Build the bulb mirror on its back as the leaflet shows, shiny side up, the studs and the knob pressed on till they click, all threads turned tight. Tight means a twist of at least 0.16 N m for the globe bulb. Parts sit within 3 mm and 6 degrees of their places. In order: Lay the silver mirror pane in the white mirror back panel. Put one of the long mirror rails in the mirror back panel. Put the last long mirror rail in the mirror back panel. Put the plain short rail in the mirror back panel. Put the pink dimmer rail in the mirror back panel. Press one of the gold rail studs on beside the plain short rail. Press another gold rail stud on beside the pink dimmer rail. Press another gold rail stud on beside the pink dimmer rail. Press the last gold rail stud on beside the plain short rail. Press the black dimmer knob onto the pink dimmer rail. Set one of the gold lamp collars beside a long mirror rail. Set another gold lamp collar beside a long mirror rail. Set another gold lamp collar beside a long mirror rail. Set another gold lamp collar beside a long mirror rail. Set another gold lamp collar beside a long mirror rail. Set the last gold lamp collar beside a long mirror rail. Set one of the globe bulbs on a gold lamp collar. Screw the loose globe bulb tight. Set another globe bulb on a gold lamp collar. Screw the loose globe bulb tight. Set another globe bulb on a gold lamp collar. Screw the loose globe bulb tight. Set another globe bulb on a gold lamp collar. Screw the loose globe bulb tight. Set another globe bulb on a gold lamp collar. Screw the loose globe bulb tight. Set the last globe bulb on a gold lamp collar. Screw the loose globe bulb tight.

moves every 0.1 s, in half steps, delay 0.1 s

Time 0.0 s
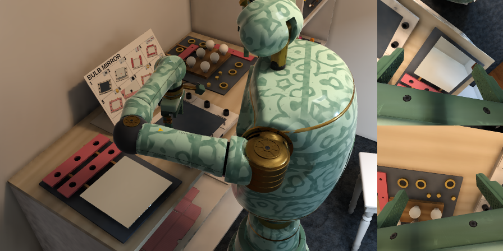C543 R552755648500600499477499403110e572646604 L479732507501600500476500403110e459673437

hold
B501500495
B503501484
R500500500 L500500500 B507502469
B510503454
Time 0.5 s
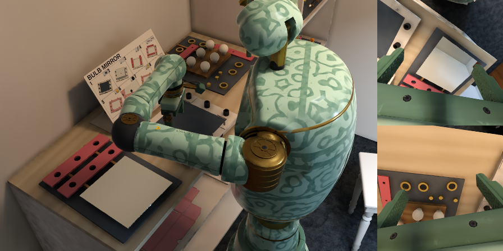C543 R557755648500600499474499404110e575646604 L480732509501600500473500404110e458673439

B512503442
B514504433
B515504429
B515504430
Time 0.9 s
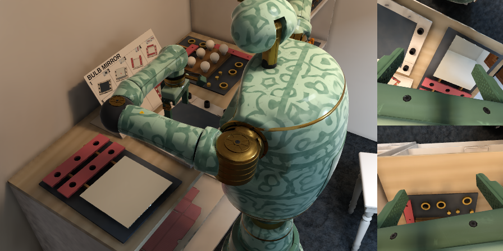C543 R583756645500600499457499410110e590646599 L482733523501600500457500410110e448674456

B514504434
B513503441
B510503454
B507502468
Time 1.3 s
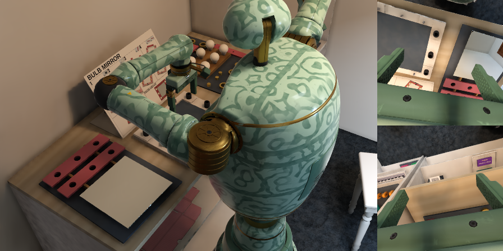C543 R608755638500600499441499419110e608646591 L486733536501600500441500419110e441674478

B503501485
hold
hold
hold
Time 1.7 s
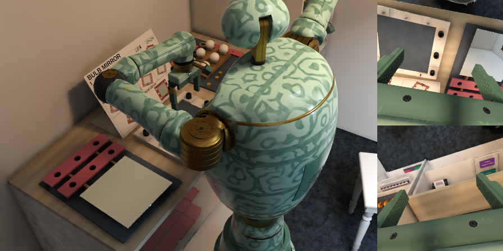C543 R613755636500600499438499422110e613646588 L488733539500600500437500422110e440674485

hold
hold
Le497518499
hold
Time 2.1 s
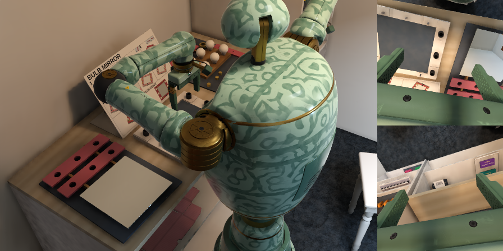C543 R613755636500600499438499422110e613646588 L488733539500600500437500422110e440674485

hold
hold
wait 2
L500500500500506500500
L500500500500518500500
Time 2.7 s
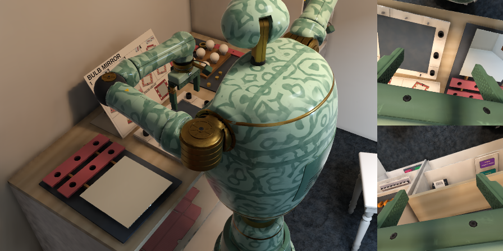C543 R613755636500600499438499422110e613646588 L488733539500600500437500422110e440676485

L501498497500530500500
L501498497500542500500e499500498
L499500498500554500500e499494498
L498500501500564500500e499494498
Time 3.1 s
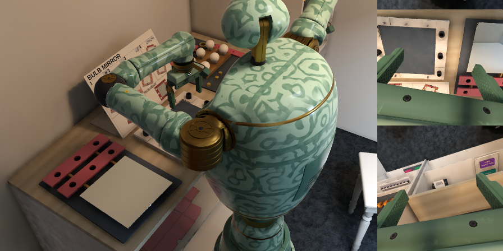C543 R613755636500600499438499422110e613646588 L488732539501600500423500437110e439677485

L500500500500572500500e499496498
L500498500501578502500e499494498
L499498498501580502500e499494498
L499500498500576500500e499494498
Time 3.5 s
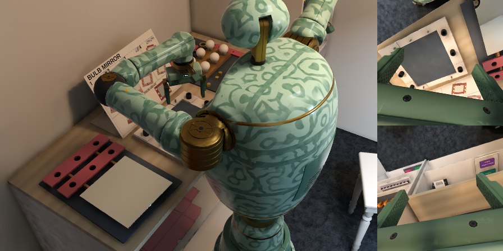C543 R613755636500600499438499422110e613646588 L487733539500600500401500484110e439676485

L500500500500574500500e500496500
L500498500498566501500e500496500
L500498500498558501500e504492502
L500498500500548500500
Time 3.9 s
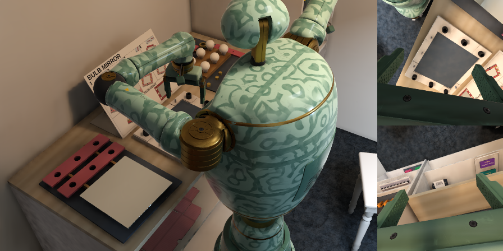C543 R613755636500600499438499422110e613647588 L487733539500600500407500537110e440675485

L499500498500534500500e499498498
L499500498500520500500
hold
hold
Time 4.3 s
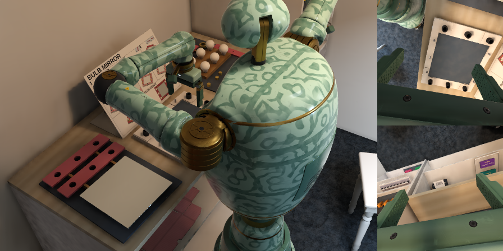C543 R613756636500600499438499422110e613646588 L487733539500600500420500561110e440674485

hold
hold
hold
Re516506492
Re533514484
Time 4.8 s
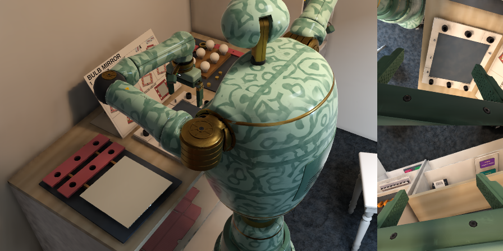C543 R613755636500600499438499422110e613646588 L487732539500600500421500561110e440674485

Re539520483
R503498498e538522481
Re538526481
R501500497e536528482
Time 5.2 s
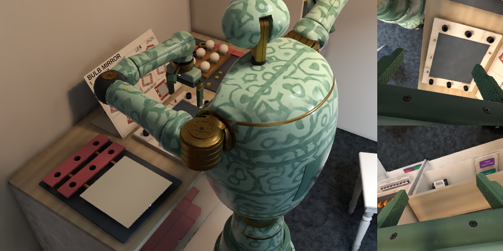C543 R614755636500600499438499421110e621650584 L487733539500600500421500561110e440674485

Re534530483
Re533532484
R502500499e530532484
Re528536485
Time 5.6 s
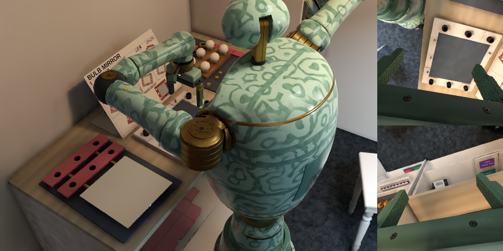C543 R613755636500600500438499421110e628656580 L487732539500600500421500561110e440674485

Re525536484
R501500497500502500500e524536485
Re520536487
Re519538488
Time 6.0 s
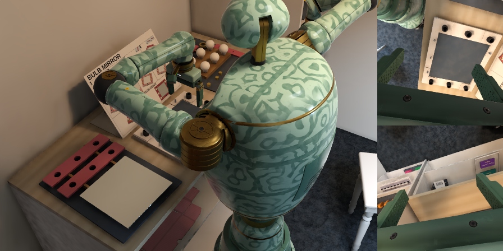C543 R613755636500600500438500422110e634664577 L487732539500600500421500561110e440674485

Re518538487
Re516540488
R501500497497500499500e512542490
Re511540488
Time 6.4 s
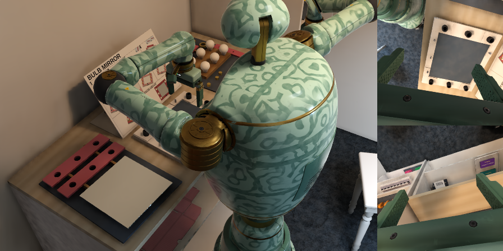C543 R613755636500600500438500422110e638672574 L487732539500600500421500561110e440674485

R501500497e510542489
Re510548486
Re506548491
Re505544490 Le500502500
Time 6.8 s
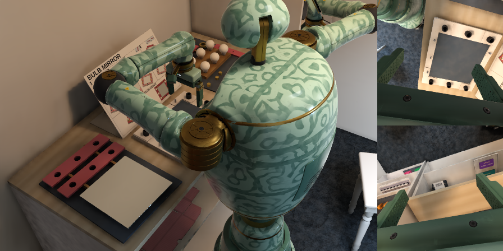C543 R613755636500600499438499422110e640681572 L487732539500600500421500561110e440674485

Re502536492
R499500498
hold
hold
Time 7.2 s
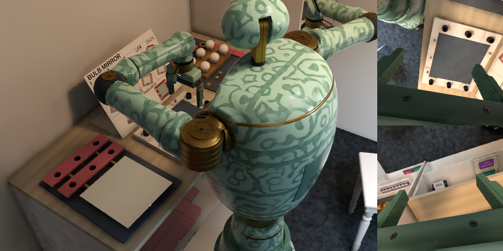C543 R613755636500600499438500422110e641688570 L487732539500600500421500561110e440675485

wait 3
R500498500
Re501512497 L501498497e500496500
Re501518494 Le498498501
R501498497e502518496 Le497504502
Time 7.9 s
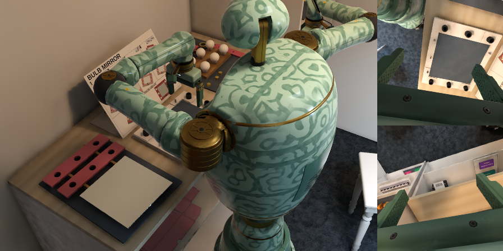C543 R613755636500600499438500422110e640689570 L487732539500600500421500561110e440674485

Re501518494 L500498500e497506502
Re501520497 Le497508502
Re499522498 Le497508502
R500498500e499524498 L502498499e498508504
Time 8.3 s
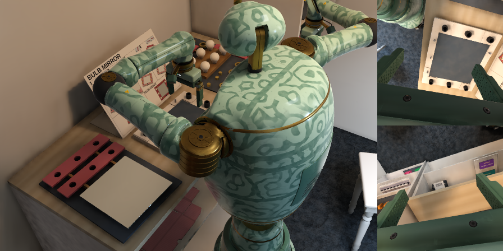C543 R613755636500600499438500422110e641693569 L487732539500600500421500561110e439676485

Re498526497 Le498508504
R500498500499500503500e496526498 Le498510504
Re496528498 Le497512502
R499498498500500500500e494528499 Le497510502
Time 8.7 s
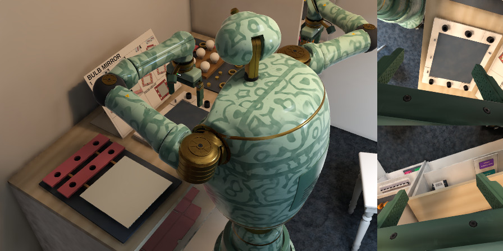C543 R613755636500600499438499422110e640698569 L487732539500600500421500561110e438678486

Re494528499 L502498499e499512503
Re493528500 Le499512503
R500498500e493526500 Le499512503
Re491524501 Le498512501
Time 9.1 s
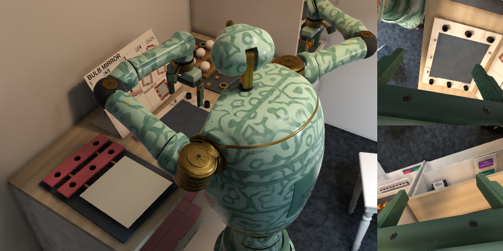C543 R613755636500600499438500422110e639704568 L487732539500600500421500561110e438680486

Re491522501 L501500497e498512501
R499500498e493522500 Le498512501
Re493520500 Le499512503
R500500500e491518501 L502500499e501512502
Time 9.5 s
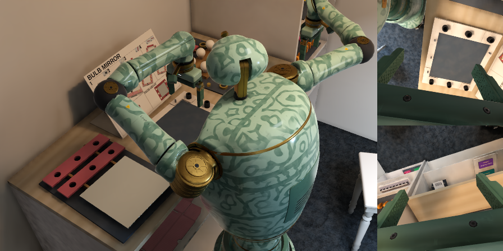C543 R613755636500600499438499422110e637709568 L487732539500600500421500561110e438683487

Re491516501 Le501512502
Re493512500 L500500500e500510500
Re494510499 Le500508500
Re496510500 Le500508500
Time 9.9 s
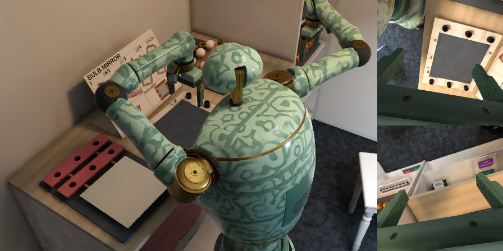C543 R613755636500600499438499422110e636713568 L487732539500600500421500561110e438685487

R500502500e496508500 L500502500e500506500
Le500504500
hold
hold
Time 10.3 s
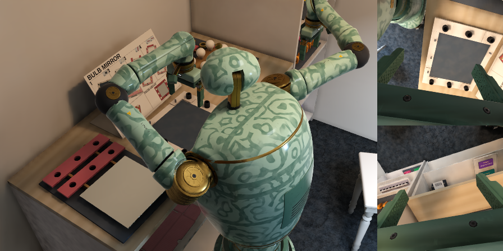C543 R613755636500600499438499422110e635714568 L487732539500600500421500561110e438686487

hold
R499500498
hold
hold
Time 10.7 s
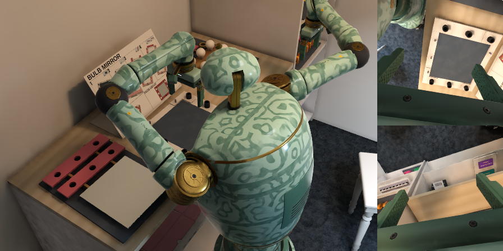C543 R613755636500600499438499422110e635714568 L487732539500600500421500561110e438686487

R500504500e498490497 L499506498e500498496
R498518501e490474492 L498520501e502496492
R498534501e482470490 L497536502e500506493
R498546501e475474490 L497548502e496518498
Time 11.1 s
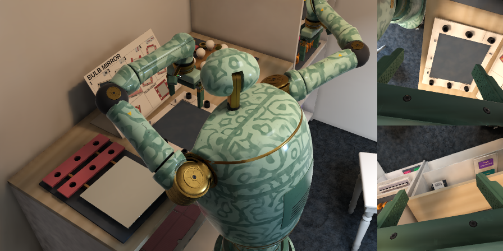C543 R613757636500600499438499422110e634712568 L487735539500600500421500561110e438686487

R499550503502500499500e470476493 L500552500e493526500
R500546500e466478495 L502548499e494526502
R502536499e464478495 L502538496e496524500
R502524499e457476496 L502524496e499520498
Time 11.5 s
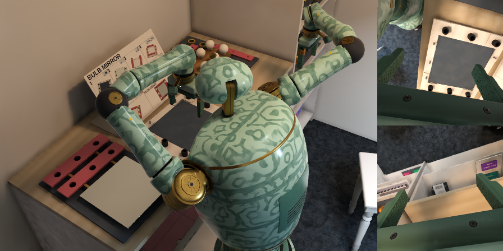C543 R613768636501600499438499422110e628707566 L487745540500600499421500561110e437691487

R502508499501500502500e465470496 L503506498e502506496
Re482478497
hold
hold
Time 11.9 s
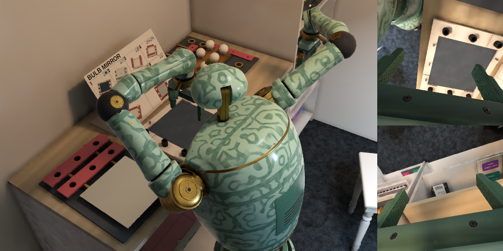C543 R613771636500600499438499422110e621701566 L487748539500600500421500561110e438693487

hold
L499502498
R501500497e520530494
Re533554493
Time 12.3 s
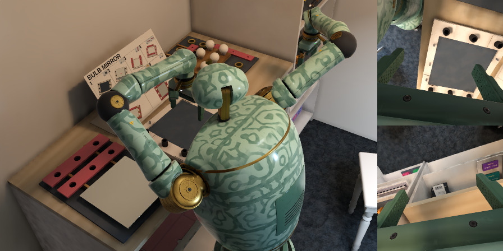C543 R613771636500600499438499422110e621701566 L487748539500600499421500561110e438693487

Re534564498
R502500499e529564501
R501500497e524562504
Re520560506
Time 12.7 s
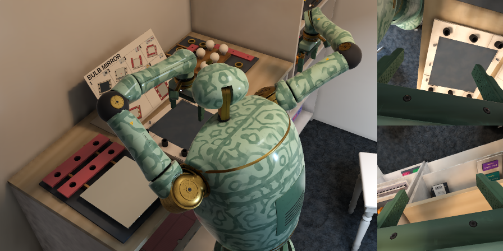C543 R613771636500600499438499422110e628714565 L487748539500600499421500561110e438693487

Re515558509
R499502498498498501480e511554510 L500500500500500500480
R487504494498494501500e504532507 L495502496
R468504490500488500500 L487504491
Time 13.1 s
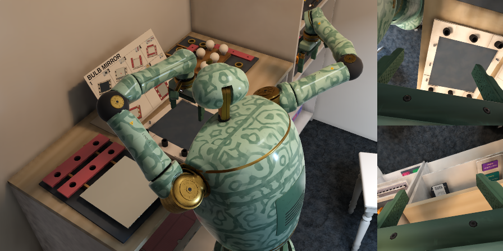C543 R613771636500600499438499422108e631726566 L487748539500600499421500561110e438693487

R441504478500476500500 L479510485
R417506470500462500500 L472514482
R399510464500448500500 L462518477
R387512460500438500500 L454520472
